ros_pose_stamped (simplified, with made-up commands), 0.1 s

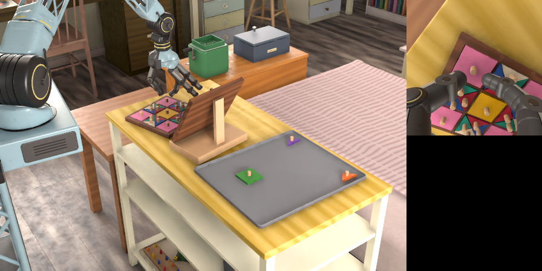R 611 437 68, 0 0 -100, 76 -64 0, 20, tips 0 -23 175, 30 126 156, 0 21 178, -30 126 156. Base. Camera -34 -1352 983, 35 79 -51, 90 -43 -4
pose: {position: {x: 0.6112, y: 0.4371, z: 0.0676}, orientation: {x: -0.907, y: -0.421, z: -0.003, w: 0.001}}
gripper: {position: 0.0202}
thumb: {thumb_x: 0.0000, thumb_y: -0.0228, thumb_z: 0.1755}
index: {index_x: 0.0303, index_y: 0.1258, index_z: 0.1560}
middle: {middle_x: 0.0000, middle_y: 0.0207, middle_z: 0.1777}
ring: {ring_x: -0.0303, ring_y: 0.1259, ring_z: 0.1559}
base: {forward: 0.0000, left: 0.0000, turn_left: 0.000}

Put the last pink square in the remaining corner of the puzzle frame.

pose: {position: {x: 0.6097, y: 0.4414, z: 0.1121}, orientation: {x: -0.907, y: -0.421, z: -0.002, w: 0.001}}
gripper: {position: 0.0204}
thumb: {thumb_x: 0.0000, thumb_y: -0.0235, thumb_z: 0.1757}
index: {index_x: 0.0303, index_y: 0.1276, index_z: 0.1541}
middle: {middle_x: 0.0000, middle_y: 0.0214, middle_z: 0.1779}
ring: {ring_x: -0.0303, ring_y: 0.1283, ring_z: 0.1532}
base: {forward: -0.0001, left: 0.0000, turn_left: 0.000}
